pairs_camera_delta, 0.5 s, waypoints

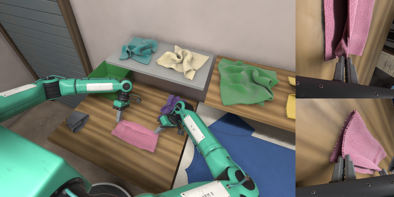R 50 183 865, -60 63 50, -72 -15 -68, 3. L -169 122 914, -23 94 23, -34 15 -93, 4. Base. Camera 808, -1 -66 -75

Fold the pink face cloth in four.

R: position x=+1 y=+1 z=+3 rotation rx=-0.2 ry=+0.2 rz=+0.3 grip=-1 | L: position x=+1 y=+3 z=+6 rotation rx=-0.9 ry=-0.3 rz=+0.3 grip=-4 | base forward=-1 left=+0 turn_left=+0.0
